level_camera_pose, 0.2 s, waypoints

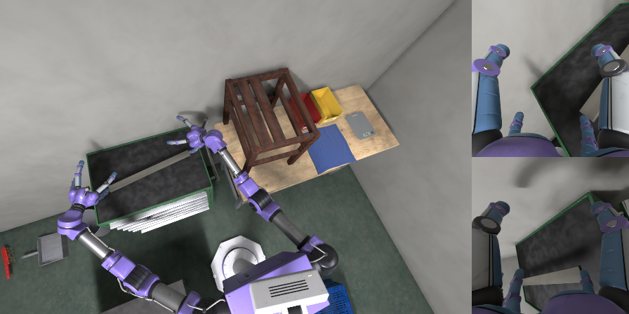R -205 1212 610, -68 63 38, 27 70 -67, 195, tips 0 -110 179, 110 0 179, 4 115 177, -110 0 179. L -652 1194 327, 0 40 92, 97 -21 9, 195, tips 0 110 179, 110 0 179, 0 -110 179, -120 0 175. Camera 1355, 8 93 37, 100 -9 0
R449803402432563538527570433195t500500500i500500500m500500500r500500500 L337799332500540592597479509195t500500500i500500500m500500500r500500500

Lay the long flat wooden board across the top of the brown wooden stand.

R448790401432561540522570432195m489494502 L336785332500538592596475510195r511511504
